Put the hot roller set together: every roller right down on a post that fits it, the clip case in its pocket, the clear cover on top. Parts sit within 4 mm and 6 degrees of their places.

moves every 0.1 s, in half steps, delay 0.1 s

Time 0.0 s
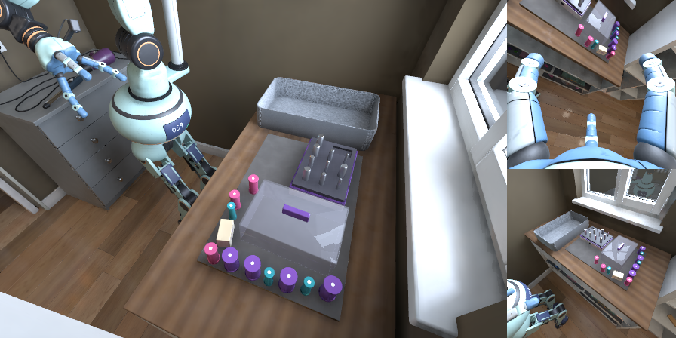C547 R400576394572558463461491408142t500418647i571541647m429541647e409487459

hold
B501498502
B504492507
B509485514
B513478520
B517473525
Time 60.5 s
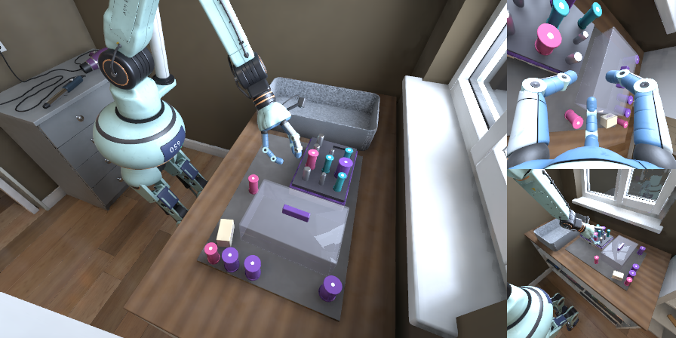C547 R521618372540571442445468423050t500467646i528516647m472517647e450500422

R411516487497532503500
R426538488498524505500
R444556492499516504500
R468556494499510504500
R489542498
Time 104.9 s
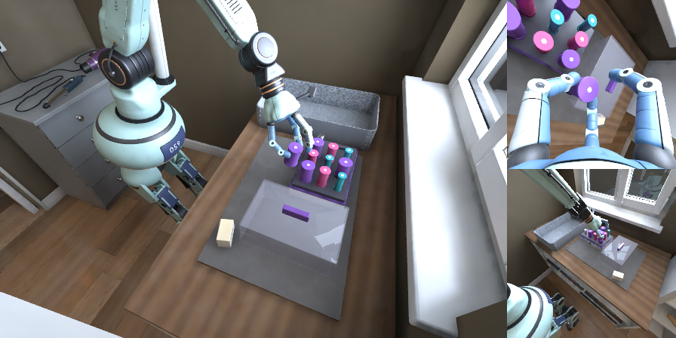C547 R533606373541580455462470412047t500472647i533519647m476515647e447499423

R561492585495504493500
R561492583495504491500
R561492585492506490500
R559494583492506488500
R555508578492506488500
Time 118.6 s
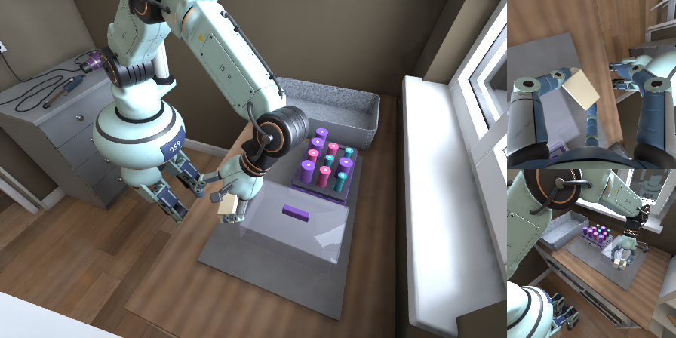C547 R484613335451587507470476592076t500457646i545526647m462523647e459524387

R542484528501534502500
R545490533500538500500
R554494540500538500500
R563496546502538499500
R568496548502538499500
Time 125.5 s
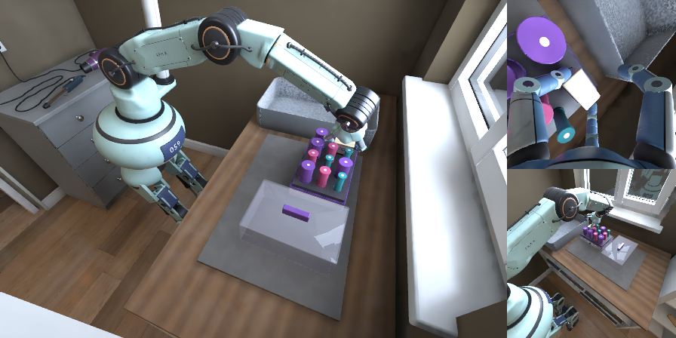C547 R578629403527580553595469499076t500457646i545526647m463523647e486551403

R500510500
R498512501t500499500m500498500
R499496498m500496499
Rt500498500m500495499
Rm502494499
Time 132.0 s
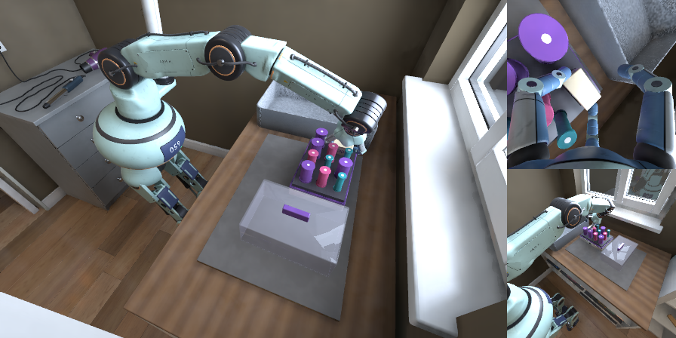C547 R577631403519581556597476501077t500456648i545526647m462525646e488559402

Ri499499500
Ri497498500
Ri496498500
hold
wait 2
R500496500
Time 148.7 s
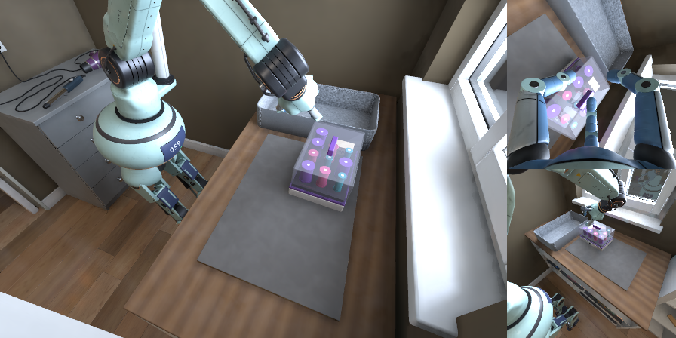C547 R536591393537570561591459491053t500465646i530517646m470517647e453508403

hold
hold
hold
hold
hold
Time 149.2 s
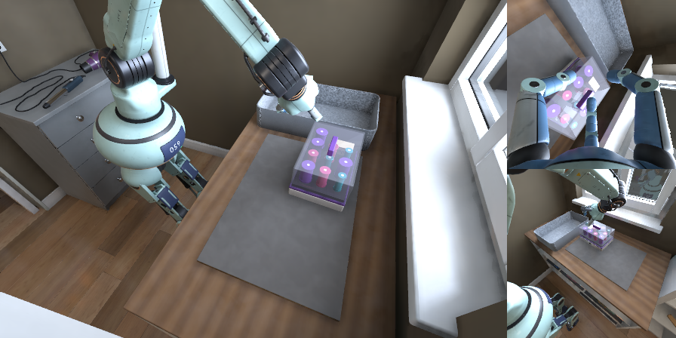C547 R536591393537570561591459491053t500465646i530517646m470517647e453508403

done
